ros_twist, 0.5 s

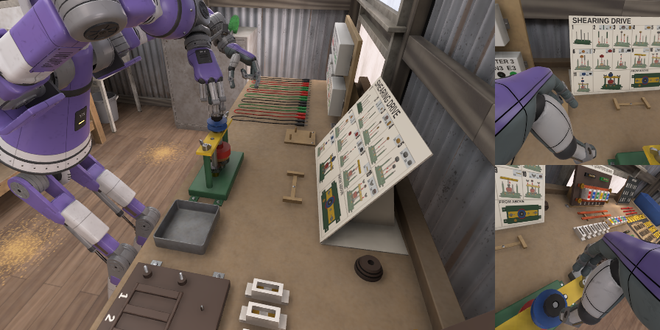R 478 -19 231, 1 2 -100, 51 -86 -1, 58, tips 15 10 124, 23 83 126, 6 84 125, -10 40 66. L 511 207 211, 10 -56 -82, -98 -17 0, 41, tips 15 -8 124, 15 -85 125, 7 -44 74, -10 -40 66. Base. Camera 694 -680 529, -16 80 -58, 98 19 0

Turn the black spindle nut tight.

right_twist: {linear: {x: 0.035, y: -0.211, z: 0.023}, angular: {x: 0.13, y: -0.16, z: 0.09}}
right_gripper: {position: 0.060}
right_thumb: {thumb_x: 0.000, thumb_y: 0.000, thumb_z: 0.000}
right_index: {index_x: 0.000, index_y: 0.000, index_z: 0.000}
right_middle: {middle_x: 0.000, middle_y: 0.000, middle_z: 0.000}
right_ring: {ring_x: 0.000, ring_y: 0.000, ring_z: 0.000}
left_twist: {linear: {x: 0.000, y: 0.000, z: 0.000}, angular: {x: 0.00, y: 0.00, z: 0.00}}
left_gripper: {position: 0.041}
left_thumb: {thumb_x: 0.000, thumb_y: 0.000, thumb_z: 0.000}
left_index: {index_x: 0.000, index_y: 0.000, index_z: 0.000}
left_middle: {middle_x: 0.000, middle_y: 0.000, middle_z: 0.000}
left_ring: {ring_x: 0.000, ring_y: 0.000, ring_z: 0.000}
cmd_vel: {linear: {x: 0.000, y: 0.000}, angular: {z: 0.000}}
